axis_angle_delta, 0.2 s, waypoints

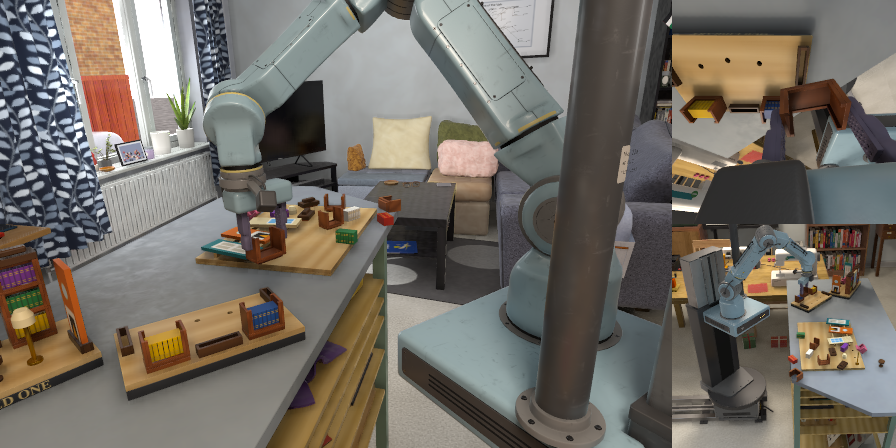R 367 357 144, -1 0 -100, 17 -98 0, 56. Camera -281 599 393, 80 -50 -32, -54 -84 -4

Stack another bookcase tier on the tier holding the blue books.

position: -3.9 2.8 0.1; rotation: 0.00 0.00 -1.00 7.3; gripper: 5.3
